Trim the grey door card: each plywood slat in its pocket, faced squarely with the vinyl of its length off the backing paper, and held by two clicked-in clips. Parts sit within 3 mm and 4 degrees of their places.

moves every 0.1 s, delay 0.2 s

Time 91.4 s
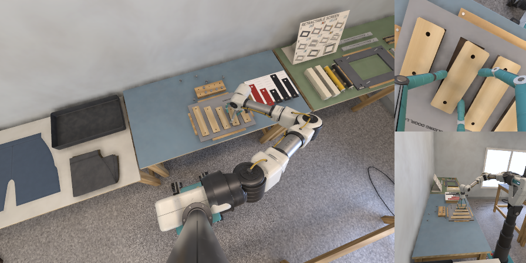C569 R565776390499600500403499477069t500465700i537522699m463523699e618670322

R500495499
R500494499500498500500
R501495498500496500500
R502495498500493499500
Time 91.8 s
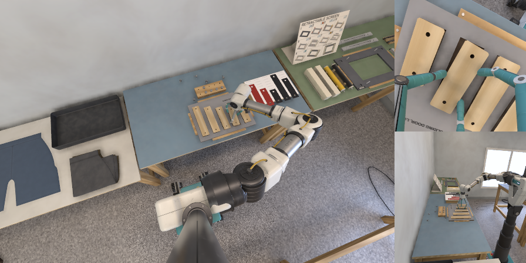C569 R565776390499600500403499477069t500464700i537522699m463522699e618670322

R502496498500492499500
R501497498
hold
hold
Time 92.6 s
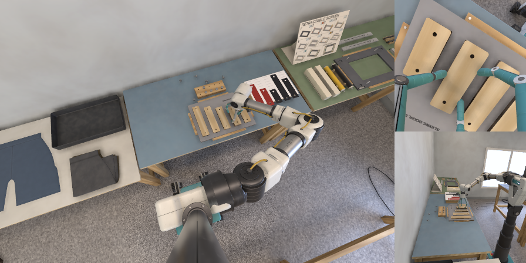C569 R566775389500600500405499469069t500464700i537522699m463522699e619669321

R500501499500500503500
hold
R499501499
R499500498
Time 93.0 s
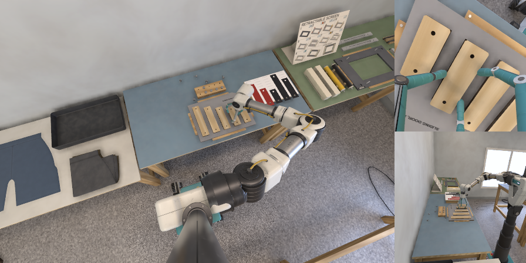C569 R566776389495600500405495469069t500464700i537522699m463522699e620669320

R500500497
hold
R500499498499500499500
R500499499
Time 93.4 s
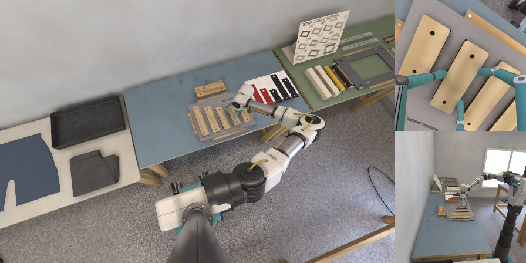C569 R566776389495600500405495469069t500464700i537522699m463522699e620669320

R500499500499500499500
R499500500500500497500
R497500499501500495500
hold
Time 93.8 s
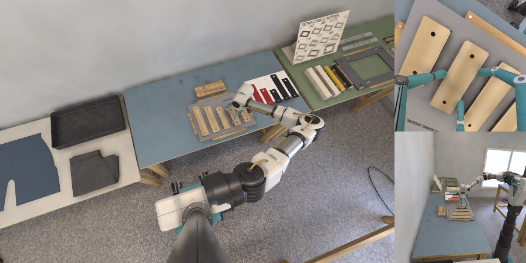C569 R566776389497600499405497469069t500464700i537522699m463522699e619670321

hold
R499499499501500499500
hold
hold
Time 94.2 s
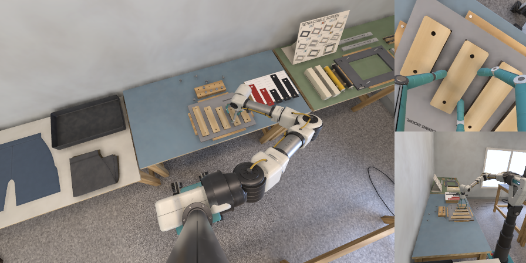C569 R566777389500600500405500469069t500464700i537522699m463522699e618670321

hold
R500498498t500504499i499500500m500499500
Rt500501500i499500500m500500501
R499497499t500499500i501500500m499500500
R499496499t500498500i502500500m499500500
R499495499t500498500i503500500m498500500
R499495499t500498500i503501500m497501500
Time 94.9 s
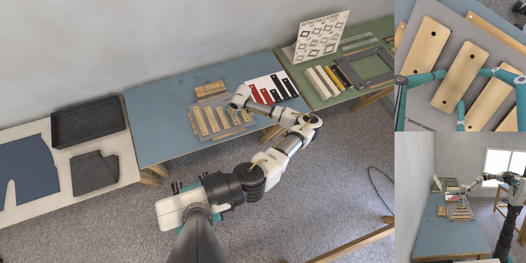C569 R566777389500600500405500469071t500462700i538523699m462523700e619670321

R500491498t500493500i504502500m496502500
R499487498t500494499i502501500m497501500
R499488498i500499500m500499500
R499492499i498498500m502498500
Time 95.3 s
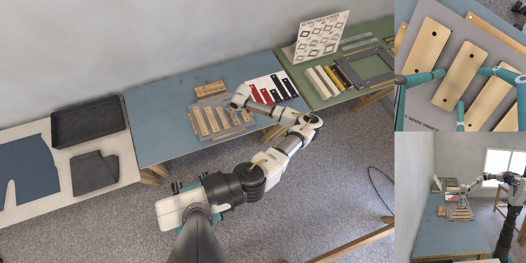C569 R566775389500600500405500469080t500457700i541524699m459525699e619669321

Ri497498500m503498500
hold
hold
hold
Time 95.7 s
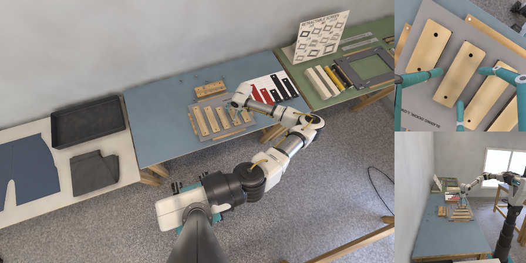C569 R566773389500600500405500469078t500455699i540523699m460523700e619669321

R496485498501498499500t500506500i495498500m505497500
R491472498502496499500t500511500i491495500m509494500
R482461497505492497500t500512500i490494500m510494500
R473460495508488495500t500512500i490494500m511494500
R465470494511483492500t500512500i490494500m511494500
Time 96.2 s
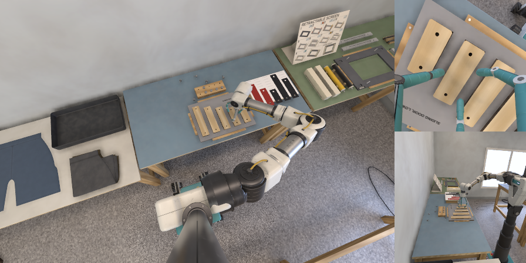C569 R564768389501600502406501466063t500463700i533519699m467519700e620667320

R460482494514478491500t500512500i490494500m511494500
R457493493516475490500t500505500i490494500m509495500
R456498493517474490500t500505500i496498500m505497500
R455499492517474490500t500503500i496498500m503498500e486514512
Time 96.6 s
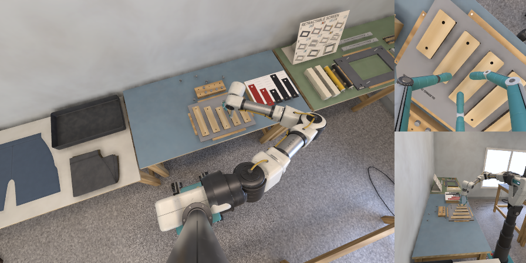C569 R554759389508598516415515449033t500478700i521512699m480511700e618669323

R455500492517474489500t500507498i495497498m506496498
R455500493518474489500t500501500i499499500m501500500
R455501493518473490500
R456501493518473490500i502501501
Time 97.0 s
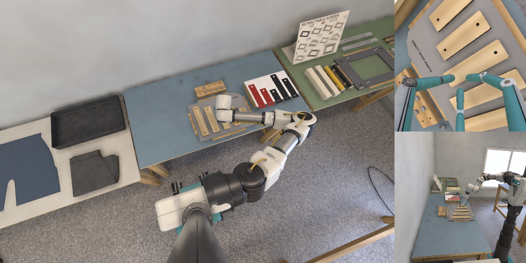C569 R540758389512592537437536431019t500484698i514508698m487507699e612674328

R456500492517473490500
R456501492517474490500
R457501493518474490500
R457502493518474490500
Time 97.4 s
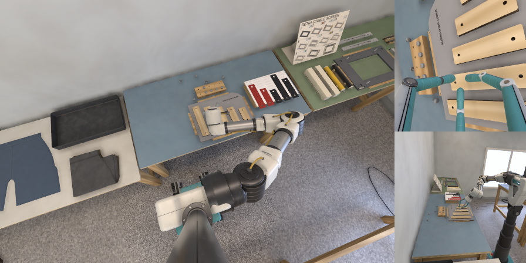C569 R524758388507580560468558425023t500482699i516509699m485509700e606682331

R459501494517474490500e484513507
R463501495515477491500
R470500496513481492500
R481500497509488495500
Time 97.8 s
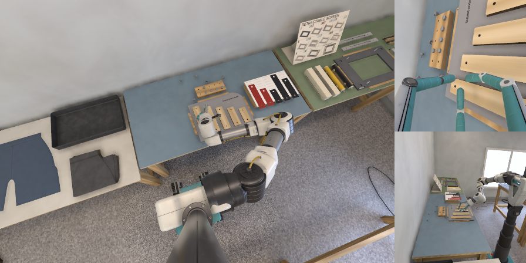C569 R511758388497568573494573432023t500482699i516509699m485509700e599687334

hold
hold
R499499499500499500500
R499499499
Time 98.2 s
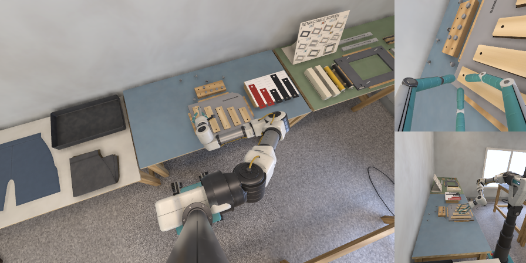C569 R505758388491562578507579439023t500482699i516509699m485509700e597689335

hold
B499499500
B498495501
B496489502
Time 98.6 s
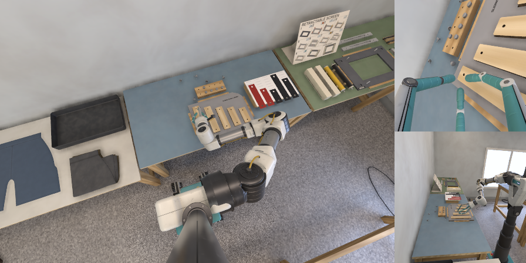C569 R504758388490562578508579439023t500482699i516509699m485509700e598689335

B494482503
B493476504
B491470505
B489465506
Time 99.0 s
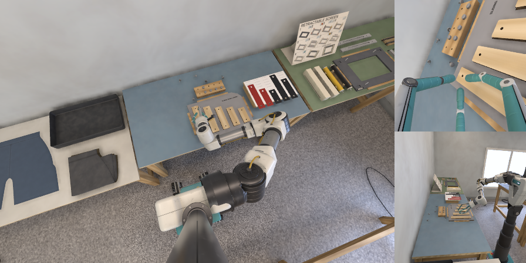C569 R507758389491562578508579439023t500482699i516509699m485509700e603688336

B488460507
B486455508
B485450509
B484446509
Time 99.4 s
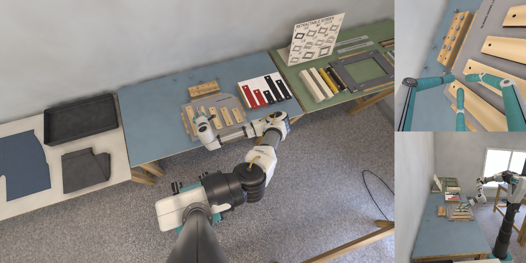C569 R506758389490562578508579439023t500482699i516509699m485509700e603688336

B482443510
B481440511
B481436511
B480434511
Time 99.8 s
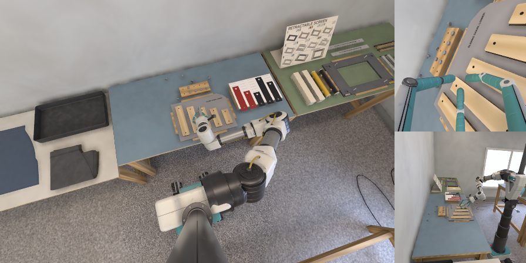C569 R506758388490562578508579439023t500482699i516509699m485509700e603688335

B479432512
B479431512
B479430512
B479430512
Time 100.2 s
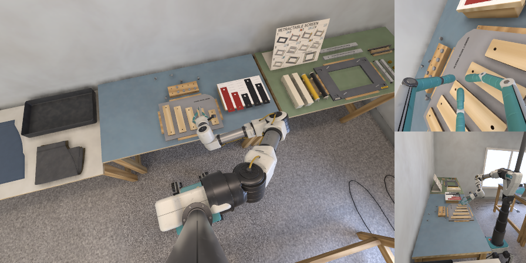C569 R506758388490562578508579439023t500482699i516509699m485509700e603688336

B479430512
B479432512
B480433512
B481435511
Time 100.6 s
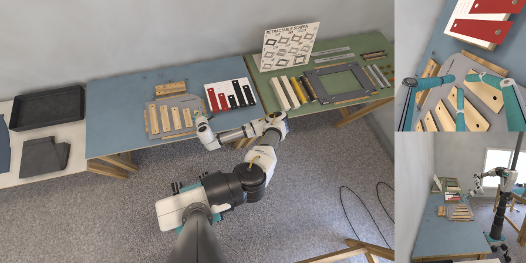C569 R505758388490562578508579439023t500482699i516509699m485509700e602689335

B481438510
B482441510
B483444510
B484448509
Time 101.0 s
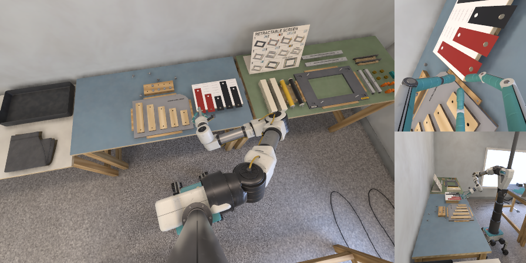C569 R504758388490562578507579439023t500482699i516509699m485509700e600689335

B485453508
B487457508
B489462507
B490468505
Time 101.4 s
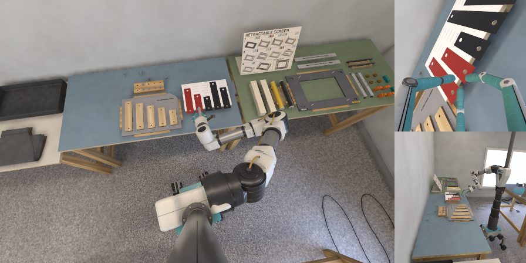C569 R503758388490562578507579439023t500482699i516509699m485509700e596689335

B492474504
B494479504
B495485503
B497491502
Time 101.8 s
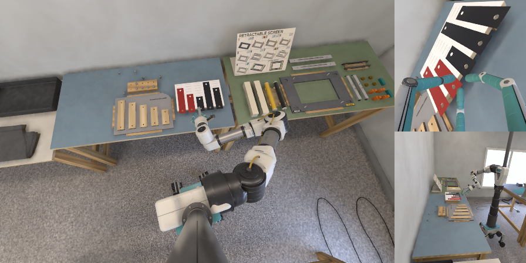C569 R503758388490562578507579439023t500482699i516509699m485509700e596689335

hold
hold
hold
hold
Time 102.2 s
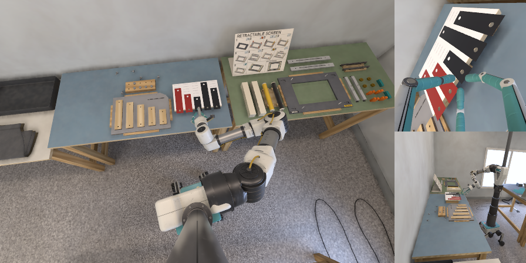C569 R503758387490562578508579439023t500482699i516509699m485509700e595689335

hold
hold
R502506500505500501500
R503513500510501501500
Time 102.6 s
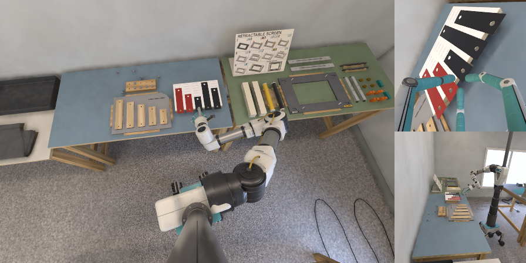C569 R504758388490562578508579439023t500482699i516509699m485509700e598689335

R505523500516501502500
R505527502520501503500
R503526506518500502500
R501520511515500502500
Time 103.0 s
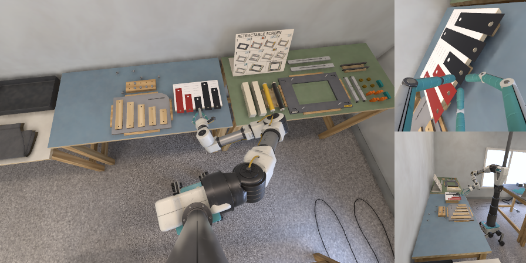C569 R506762389490552585506585448023t500482699i516509699m485509700e596695333

R499512515
R499506515
R498502510
R499499505
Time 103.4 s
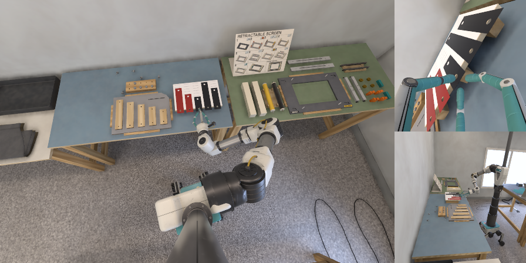C569 R506768393490538592504592462023t500482699i516509699m485509700e593700332

hold
hold
hold
Rt500503500i498499500m502498500
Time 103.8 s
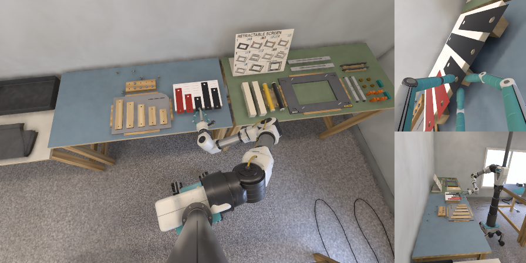C569 R506768396490538592504593463023t500482699i516509699m485509700e593700332

Rt500505500i496498500m504497500
Rt500505500m504497500
Rt500505500i496498500m504497500
Rt500505500i496498500m504498500
Rt500505500m504498500
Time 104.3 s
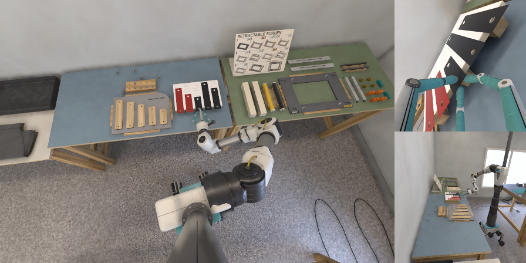C569 R506768396490538592504593462013t500488699i512507699m489506700e593700332

Rt500505500i496498500m505498500
Rt500501500i496498500m505497500
Rm505497500
Ri496497500
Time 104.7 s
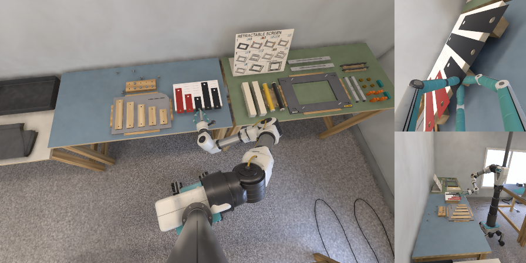C569 R506768396490538592504593463004t500492700i507505699m494504700e593700332

Ri496497500
Rt500502499i499499499
Rt500509496i490494495m512493494
R499499499t500517493i481489490m522487489
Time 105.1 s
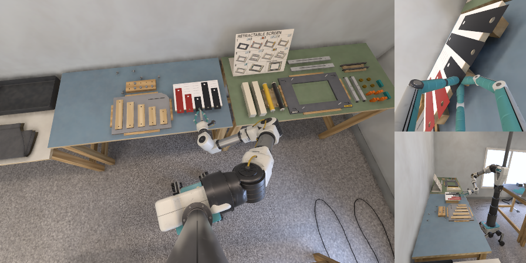C569 R506768396490538592504593462002t500491700i506503700m495503701e593700332

Rt500521491i474485486m527484485
R499499498i475486487
hold
hold
R499498497
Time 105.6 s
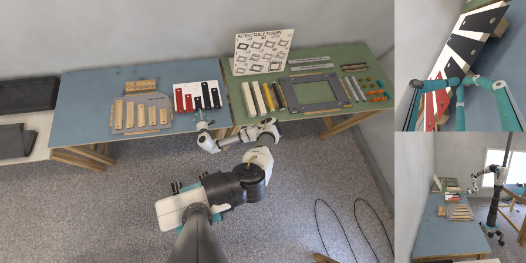C569 R506768396490538592504593463000t500493698i505502699m498501699e593700332

hold
R498498497
hold
hold
R498498497
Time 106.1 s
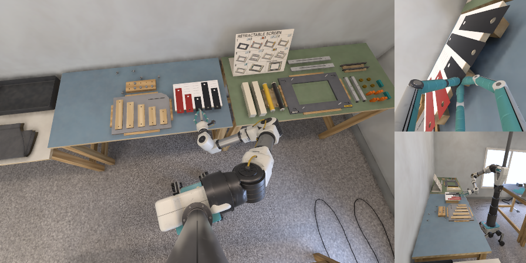C569 R506768396490538592504593463000t500493698i505502699m498501699e593700332

hold
hold
R498496499499500500500
R497486505493500499500
R497474513485500498500e512470511
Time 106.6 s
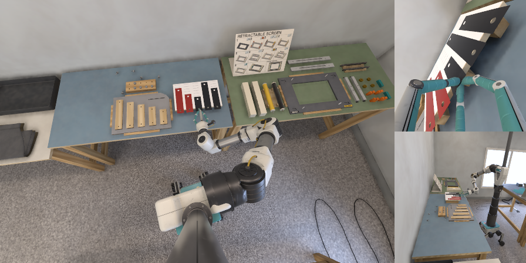C569 R506768396490538592504593462000t500493698i505502699m498501699e592700332

R496464521480499497500e514458515
R495460526478499497500
R495462529479500497500
R495463525480500498500
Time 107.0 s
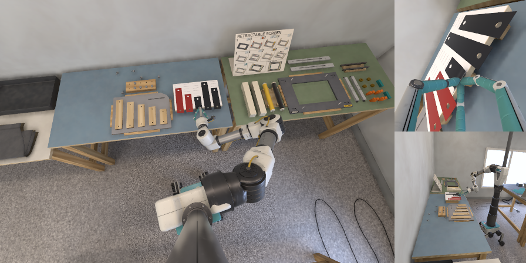C569 R505761400491552585506585448000t500494698i505502699m498502699e595689337

R496463521481500498500
R496464521482500498500
R496465522483500498500
R496466521484500498500
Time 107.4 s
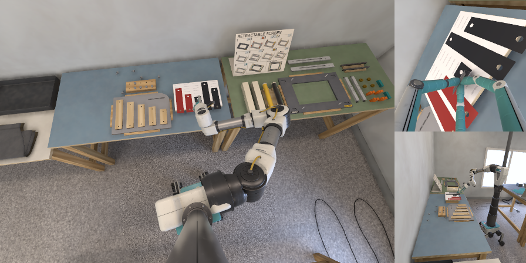C569 R505751407492570571508571430000t500494698i505502699m498502699e596677341

R496467515488500499500
R496469508
R488475501
R476480497498500500500
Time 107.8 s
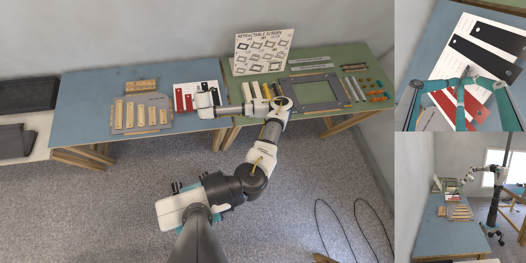C569 R504741413493581558509559419000t500494698i505502699m498502699e594668344

R459488493498500499500e468495518
R444494491498500499500
R435497489498500499500
R432498489497500499500
